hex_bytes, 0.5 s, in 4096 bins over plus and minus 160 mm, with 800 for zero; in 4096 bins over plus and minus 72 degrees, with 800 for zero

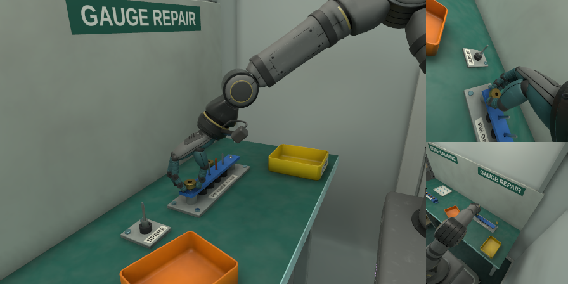R -55 291 543, 2 100 2, -100 2 -4, 18, tips 13 24 104, 20 53 105, 5 56 105. Base. Camera 1142, -1 35 94, 100 3 0

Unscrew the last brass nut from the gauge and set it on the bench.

7EB7FF7DD7F17FE1A9F8C80184C7DA7FA7E87FB7F87EB7F8800800800
